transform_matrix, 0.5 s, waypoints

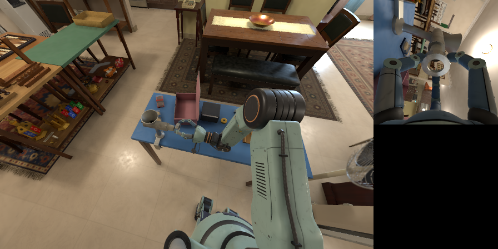R 320 417 916, -9 100 0, 17 2 98, 50, tips 0 -33 146, 28 17 146, -29 17 146. Base. Camera 35 238 1509, 47 22 -85, 41 -91 0
matrix: -0.980 0.174 -0.092 0.320 -0.090 0.018 0.996 0.417 0.175 0.985 -0.002 0.916; gripper: 0.050; thumb: 0.000 -0.033 0.146; index: 0.028 0.017 0.146; middle: -0.029 0.017 0.146
base: 0.000 0.000 0.000

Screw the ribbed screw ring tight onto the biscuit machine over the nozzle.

matrix: -0.965 0.172 -0.198 0.311 -0.195 0.036 0.980 0.439 0.176 0.984 -0.001 0.915; gripper: 0.035; thumb: 0.000 -0.006 0.134; index: -0.003 -0.002 0.129; middle: 0.003 -0.003 0.128
